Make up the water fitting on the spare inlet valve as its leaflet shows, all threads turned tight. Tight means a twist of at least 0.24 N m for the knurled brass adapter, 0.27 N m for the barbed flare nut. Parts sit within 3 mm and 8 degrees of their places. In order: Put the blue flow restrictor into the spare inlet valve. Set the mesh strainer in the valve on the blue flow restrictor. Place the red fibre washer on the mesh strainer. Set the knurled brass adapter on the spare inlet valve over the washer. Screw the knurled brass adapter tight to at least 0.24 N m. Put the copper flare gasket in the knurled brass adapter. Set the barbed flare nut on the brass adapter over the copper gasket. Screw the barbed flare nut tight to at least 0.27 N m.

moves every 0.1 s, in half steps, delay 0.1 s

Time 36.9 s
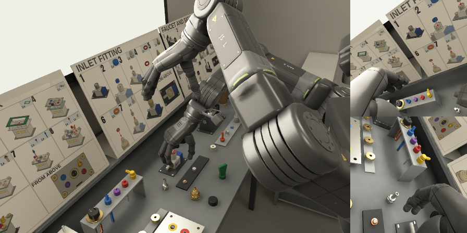C532 R498644417500600500407500464049t515515624i524577625m506581625r490540566l478539559e564587492 L496574398500600500597500477096t515512623i521394624m504394625r487393622l472396602e537561323

R542498419501512501500t500502500m500495500
R537500423500512500500t500503500
R534502434500510500500t500506499i500496499m500496499r500500499
R527504447500508500500t500501500i500499500m500499500r501500500
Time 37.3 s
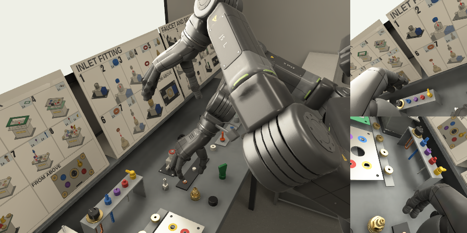C532 R505644402500600500404500472042t515518624i524574625m506576625r490540566l478539559e559583482 L496574398500600500597500477096t515512623i521394624m504394625r487393622l472396602e537561323

R518510467i500501500
R510516485
R504514496
Rr499500500
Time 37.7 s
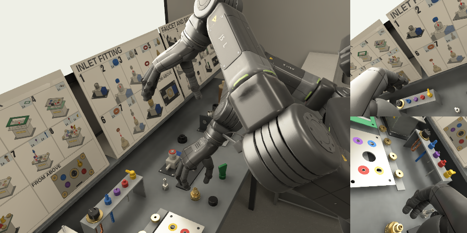C532 R507647397500600500404500474042t515518624i524575625m506576625r491540566l478539559e557583478 L496574398500600500597500477096t515512623i521394624m504394625r487393622l472396602e536561323

R503498500
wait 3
R501498501
hold
R501498501
hold
hold
R499510499
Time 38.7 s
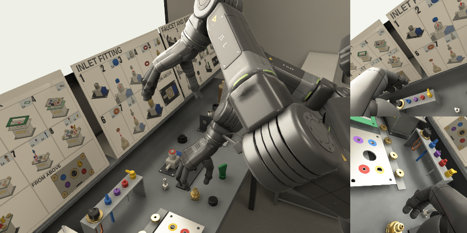C532 R507647397500600500404500474042t515518624i524575625m506576625r490540566l478539559e557583478 L496574398500600500597500477096t515512623i521394624m504394625r487393622l472396602e537561323

R496522498
R496536498
R500542500500502500500
R503538500
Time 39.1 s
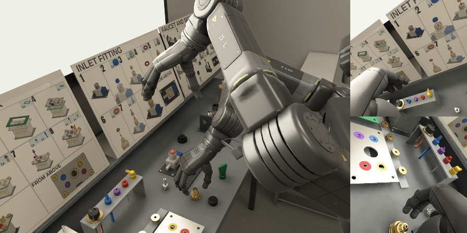C532 R506653397500600500403500474042t515518624i524575625m506576625r490540566l478539559e555586477 L495574398500600500597500477096t515512623i521394624m504394625r487393622l472396602e536561323

R504526499500500500500
R503512500
hold
hold
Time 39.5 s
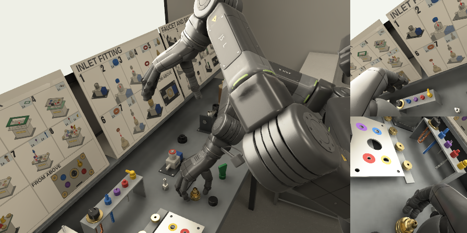C532 R507657397500600500403500474042t515518624i524575625m506576625r490540566l478539559e554588477 L496574398500600500597500477096t515512623i521394624m504394625r487393622l472396602e537561323

hold
Rt500505500i500496500m500495500
hold
Rt500505500i500496500m500495500
Rt500504500i500496500m500495500
Rt500504500i500496500m500495500
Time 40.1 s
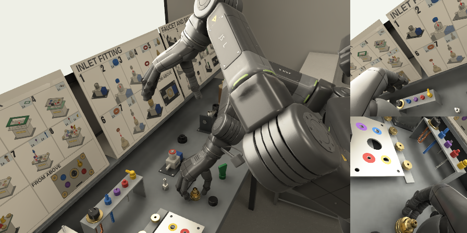C532 R506657397500600500403500474032t515523624i524571625m506570625r490540566l478539559e554589477 L496574398500600500597500477096t515512623i521394624m504394625r487393622l472396602e537561323

Rt500504500i500496500m500495500
Rt499505500i500496500m500495500
Rt499500500i500496501m501500500
Rt500502499i500501500m500499499
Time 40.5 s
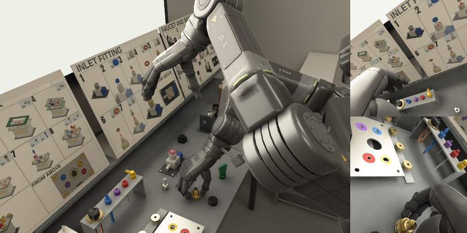C532 R506657397500600500403500474026t515526625i524566625m506566626r490540566l478539559e554588477 L496574398500600500597500477096t515512623i521394624m504394625r487393622l472396602e537561323

Rt501508498i500499499m500496498
Rt501514497i499497499m500493498r500500497l501500497
Rt501512497i499495499
R501490501r500500497
